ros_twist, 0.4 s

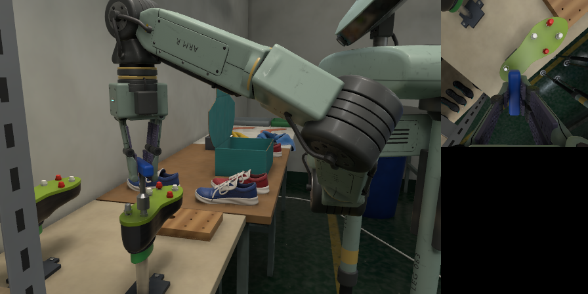R 633 98 260, 0 0 -100, -91 -41 0, 16. Camera 568 680 420, -12 -97 -21, -99 12 0

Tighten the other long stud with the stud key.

twist: {linear: {x: 0.017, y: -0.006, z: 0.024}, angular: {x: 0.00, y: 0.00, z: 1.00}}
gripper: {position: 0.000}
